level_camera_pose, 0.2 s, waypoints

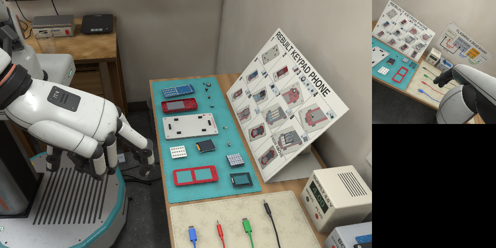R -149 426 338, 0 100 0, 100 0 4, 136, tips 21 -16 175, 33 148 177, 9 149 178, -15 57 94, -31 56 85. Base. Camera 704, 2 69 72, 100 -2 0
R463606335500600500600500504136t500500500i500500500m500500500r500500500l500500500 B500500500

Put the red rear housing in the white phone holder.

R464606342500600500600500495128t500509502i501490501m500491500
